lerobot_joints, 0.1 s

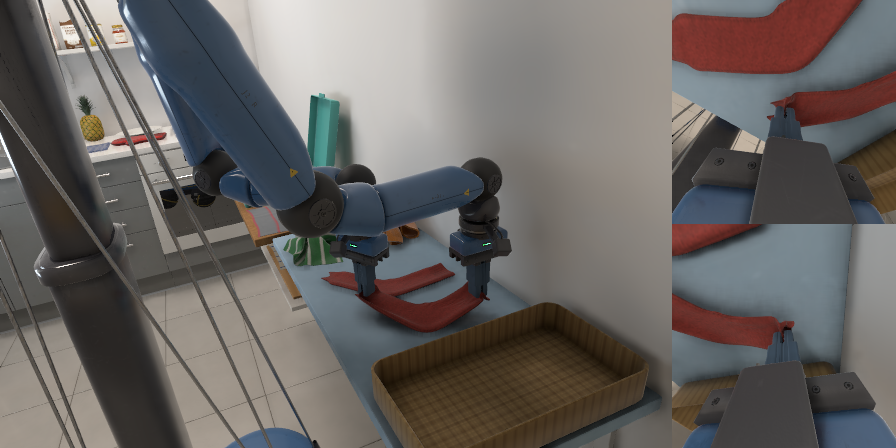R joints -6 18 71 0 -89 -83, 545 -169 55, 0 0 -100, 100 -2 1, 3. L joints -44 5 89 0 -94 73, 358 -56 55, 0 0 -100, 48 -88 1, 3. Torso joints 807. Base. Camera 84 -778 540, 27 87 -40, 93 -34 -11
{"right_j1.pos": -6.1, "right_j2.pos": 18.3, "right_j3.pos": 71.3, "right_j4.pos": -0.4, "right_j5.pos": -89.3, "right_j6.pos": -82.8, "right_grip.pos": 3, "left_j1.pos": -44.1, "left_j2.pos": 4.8, "left_j3.pos": 89.3, "left_j4.pos": 0.1, "left_j5.pos": -93.8, "left_j6.pos": 72.9, "left_grip.pos": 3, "t1.pos": 807.1, "forward.pos": 0.0, "left.pos": 0.0, "turn_left.pos": 0.0}

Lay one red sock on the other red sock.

{"right_j1.pos": -12.1, "right_j2.pos": 20.0, "right_j3.pos": 69.4, "right_j4.pos": 0.1, "right_j5.pos": -89.6, "right_j6.pos": -79.2, "right_grip.pos": 0, "left_j1.pos": -39.4, "left_j2.pos": -0.9, "left_j3.pos": 96.7, "left_j4.pos": 0.2, "left_j5.pos": -95.9, "left_j6.pos": 70.7, "left_grip.pos": 0, "t1.pos": 807.1, "forward.pos": -0.1, "left.pos": 0.2, "turn_left.pos": 0.0}
